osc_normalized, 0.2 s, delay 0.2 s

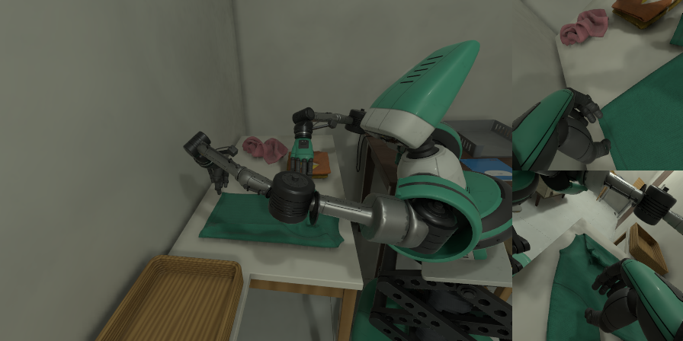R 460 18 85, -3 9 -100, -35 93 9, 31, tips 15 24 124, 21 70 125, 4 70 126, -12 71 122, -28 73 109. L 721 179 74, -4 9 -100, -33 94 10, 36, tips 15 -22 124, 21 -72 125, 4 -73 125, -12 -73 121, -27 -75 110. Base. Camera 193 757 553, 48 -74 -48, -86 -50 -9

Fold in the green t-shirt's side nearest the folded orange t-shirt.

[0.051, -0.133, -0.057, -0.028, -0.021, 0.005, 0.38, 0.000, 0.000, 0.000, 0.000, 0.000, 0.000, 0.000, 0.000, 0.000, 0.000, 0.000, 0.000, 0.000, 0.000, 0.000, 0.041, -0.127, -0.053, -0.047, -0.005, -0.001, 0.26, 0.000, 0.000, 0.000, 0.000, 0.000, 0.000, 0.000, 0.000, 0.000, 0.000, 0.000, 0.000, 0.000, 0.000, 0.000, 0.000, 0.000, 0.000]
